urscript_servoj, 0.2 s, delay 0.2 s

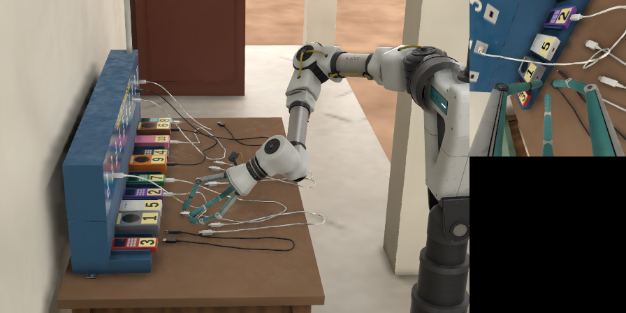R joints 80 56 -123 122 -1 -67 -69, 623 -232 83, 79 -8 -60, -60 6 -80, 28, tips 0 -20 199, 17 10 200, -17 10 199. Torso joints 382. Base. Camera 651 1596 1052, -7 -91 -40, -100 8 0
servoj([1.3936, 0.9851, -2.1433, 2.1308, -0.0222, -1.1618, -1.1994])
rq_move(215)
set_thumb([0.000, -0.020, 0.199])
set_index([0.017, 0.010, 0.200])
set_middle([-0.017, 0.010, 0.199])
set_torso([0.382])
set_base([0.000, 0.000, 0.0000])

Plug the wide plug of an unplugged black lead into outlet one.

servoj([1.3212, 0.9057, -2.1413, 2.0588, -0.0625, -1.1869, -1.1422])
rq_move(214)
set_index([0.018, 0.010, 0.200])
set_middle([-0.018, 0.011, 0.200])
set_base([0.000, 0.000, 0.0004])
